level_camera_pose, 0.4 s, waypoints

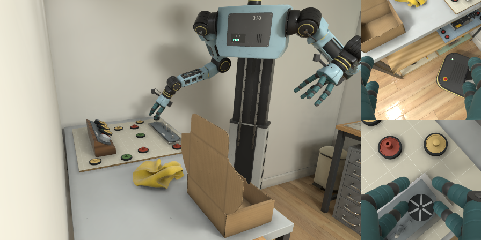R -144 442 1450, -51 85 11, 23 1 97, 26, tips 19 -21 131, 19 21 131, -19 23 131, -19 -24 131. L 461 200 914, -65 76 3, 9 4 99, 112, tips 19 66 131, 19 -66 131, -19 -66 131, -19 66 131. Base. Camera 1374, 0 31 95, 100 -2 0
R464611612449585511523501597026t500500500i500500500m500500500r500500500 L615550479435576503509504599112t500500500i500500500m500500500r500500500 B500500500

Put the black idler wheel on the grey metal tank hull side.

R464611612449585512523500597027m500489497r500512497 L615550478
